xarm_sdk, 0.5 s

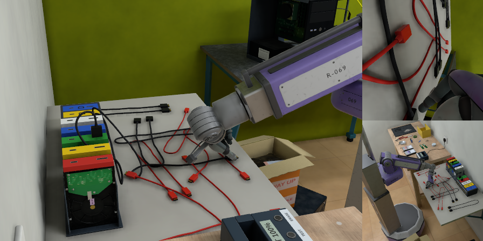R 310 -277 20, -66 20 -72, -25 -97 -4, 11, tips 15 26 122, 15 69 123, 6 37 86, -9 32 78, -19 32 71. Base. Camera 1006 476 604, -52 -74 -43, -82 57 2
arm.set_servo_cartesian([310.4, -277.3, 20.2, -176.9, 43.4, -12.2])
arm.set_gripper_position(105)
arm.move_thumb(14.9, 26.3, 122.1)
arm.move_index(15.1, 68.8, 123.0)
arm.move_middle(6.4, 36.6, 86.4)
arm.move_ring(-8.8, 31.7, 78.3)
arm.move_little(-18.5, 32.0, 70.7)
base.move(0.0, 0.0, 0.0)

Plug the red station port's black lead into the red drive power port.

arm.set_servo_cartesian([310.6, -276.7, 9.1, -176.9, 43.3, -12.2])
arm.set_gripper_position(104)
arm.move_thumb(14.6, 25.8, 122.0)
arm.move_index(15.1, 69.1, 122.8)
arm.move_middle(6.4, 35.8, 85.6)
arm.move_ring(-8.8, 31.6, 77.8)
arm.move_little(-18.2, 32.2, 71.1)
base.move(0.0, 0.1, 0.0)
